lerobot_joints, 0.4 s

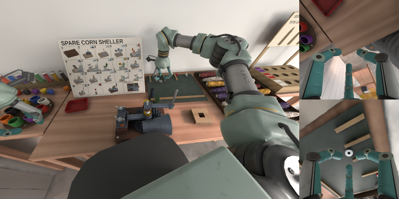R joints 103 40 -104 72 -113 107 -110, 591 -311 36, 0 -1 -100, 29 -96 1, 35, tips 0 -25 133, 22 13 133, -22 13 133. L joints 123 55 -100 118 -106 118 -83, 395 267 148, 1 0 -100, -27 -96 -1, 45, tips 0 30 146, 27 -15 147, -26 -16 146. Torso joints 194. Base. Head -22 47. Camera 99 -30 430, 63 -26 -73, -37 -93 0
{"right_j1.pos": 102.9, "right_j2.pos": 39.9, "right_j3.pos": -103.8, "right_j4.pos": 72.5, "right_j5.pos": -113.2, "right_j6.pos": 106.5, "right_j7.pos": -109.5, "right_grip.pos": 24, "right_thumb_x.pos": 0.0, "right_thumb_y.pos": -25.2, "right_thumb_z.pos": 132.7, "right_index_x.pos": 21.8, "right_index_y.pos": 12.9, "right_index_z.pos": 132.8, "right_middle_x.pos": -21.9, "right_middle_y.pos": 12.7, "right_middle_z.pos": 132.8, "left_j1.pos": 123.4, "left_j2.pos": 54.8, "left_j3.pos": -100.3, "left_j4.pos": 118.2, "left_j5.pos": -105.9, "left_j6.pos": 118.4, "left_j7.pos": -82.7, "left_grip.pos": 32, "left_thumb_x.pos": 0.0, "left_thumb_y.pos": 30.4, "left_thumb_z.pos": 146.4, "left_index_x.pos": 26.7, "left_index_y.pos": -15.2, "left_index_z.pos": 146.9, "left_middle_x.pos": -25.9, "left_middle_y.pos": -15.6, "left_middle_z.pos": 146.1, "t1.pos": 194.5, "forward.pos": 0.0, "left.pos": 0.0, "turn_left.pos": 0.0, "pan.pos": -22.0, "tilt.pos": 47.1}

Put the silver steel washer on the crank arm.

{"right_j1.pos": 99.5, "right_j2.pos": 40.7, "right_j3.pos": -103.0, "right_j4.pos": 73.7, "right_j5.pos": -113.4, "right_j6.pos": 103.0, "right_j7.pos": -107.2, "right_grip.pos": 24, "right_thumb_x.pos": 0.0, "right_thumb_y.pos": -25.0, "right_thumb_z.pos": 132.7, "right_index_x.pos": 21.8, "right_index_y.pos": 13.1, "right_index_z.pos": 132.8, "right_middle_x.pos": -22.0, "right_middle_y.pos": 13.1, "right_middle_z.pos": 132.7, "left_j1.pos": 123.4, "left_j2.pos": 54.9, "left_j3.pos": -100.3, "left_j4.pos": 118.3, "left_j5.pos": -105.9, "left_j6.pos": 118.4, "left_j7.pos": -82.7, "left_grip.pos": 32, "left_thumb_x.pos": 0.0, "left_thumb_y.pos": 30.7, "left_thumb_z.pos": 146.4, "left_index_x.pos": 26.8, "left_index_y.pos": -15.4, "left_index_z.pos": 146.9, "left_middle_x.pos": -26.1, "left_middle_y.pos": -16.1, "left_middle_z.pos": 146.2, "t1.pos": 194.5, "forward.pos": 0.1, "left.pos": -0.1, "turn_left.pos": 0.0, "pan.pos": -22.0, "tilt.pos": 47.1}
